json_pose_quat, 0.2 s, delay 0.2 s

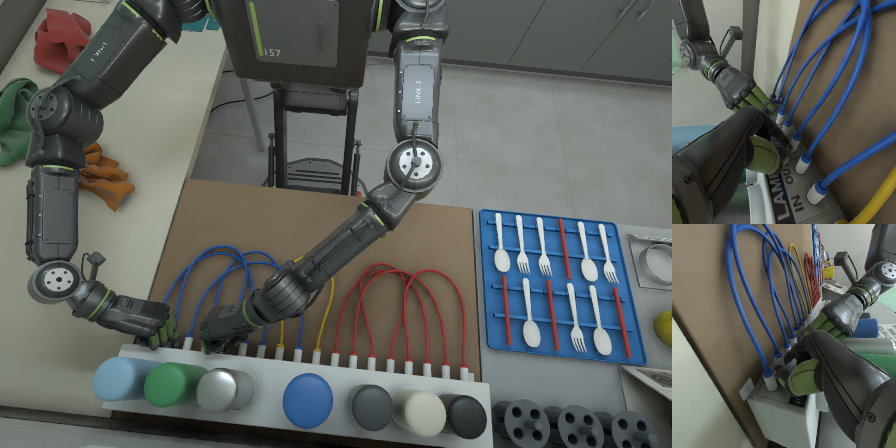R 646 -216 38, 57 16 -80, -28 96 -1, 0, tips 22 48 119, 15 69 128, 7 43 65, -10 41 58, -21 38 54. L 644 -90 47, 59 -12 -80, 18 98 -2, 0, tips 19 -44 120, 17 -57 124, 7 -45 63, -10 -43 56, -21 -38 55. Base. Camera 691 109 810, -40 0 -92, -8 100 3
{"right": {"position": [0.646, -0.216, 0.038], "rotation": [0.312, -0.136, 0.939, 0.042], "gripper": 0.000, "thumb": [0.022, 0.048, 0.119], "index": [0.015, 0.069, 0.128], "middle": [0.007, 0.043, 0.065], "ring": [-0.010, 0.041, 0.058], "little": [-0.021, 0.038, 0.054]}, "left": {"position": [0.644, -0.090, 0.047], "rotation": [0.317, 0.082, 0.944, -0.038], "gripper": 0.000, "thumb": [0.019, -0.044, 0.120], "index": [0.017, -0.057, 0.124], "middle": [0.007, -0.045, 0.063], "ring": [-0.010, -0.043, 0.056], "little": [-0.021, -0.038, 0.055]}, "base": [0.000, 0.000, 0.000]}

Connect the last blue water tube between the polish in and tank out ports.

{"right": {"position": [0.651, -0.218, 0.039], "rotation": [0.316, -0.131, 0.939, 0.038], "thumb": [0.019, 0.061, 0.113], "index": [0.018, 0.043, 0.121], "ring": [-0.010, 0.041, 0.057], "little": [-0.020, 0.038, 0.054]}, "left": {"position": [0.630, -0.091, 0.042], "rotation": [0.326, 0.053, 0.944, -0.024], "thumb": [0.019, -0.043, 0.120], "index": [0.017, -0.058, 0.123], "little": [-0.020, -0.038, 0.055]}}
